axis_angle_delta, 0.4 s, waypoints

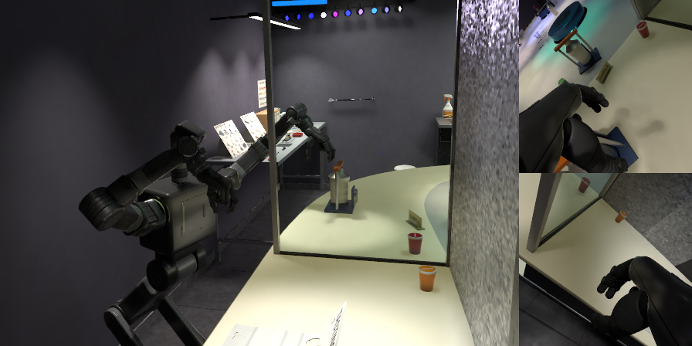R 363 -163 223, 0 0 -100, 94 35 0, 28, tips 15 25 125, 24 68 126, 6 68 125, -10 40 66, -21 40 59. L 388 471 262, 0 1 -100, -100 -8 0, 80, tips 15 0 124, 24 -94 125, 6 -94 126, -10 -40 66, -21 -39 60. Base. Camera 1249 -1241 663, -55 80 -23, 83 55 -5

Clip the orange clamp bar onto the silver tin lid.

right position: 0.0 -0.1 0.0; rotation: 0.87 -0.49 0.04 0.1; gripper: 2.8; thumb: 0.0 0.0 0.0; index: 0.0 0.0 0.0; middle: 0.0 0.0 0.0; ring: 0.0 0.0 0.0; little: 0.0 0.0 0.0
left position: -0.2 -2.1 0.3; rotation: -0.27 -0.17 -0.95 1.5; gripper: 8.0; thumb: 0.0 0.0 0.0; index: 0.0 0.0 0.0; middle: 0.0 0.0 0.0; ring: 0.0 0.0 -0.1; little: 0.0 0.0 0.0
base: 0.0 0.0 0.0
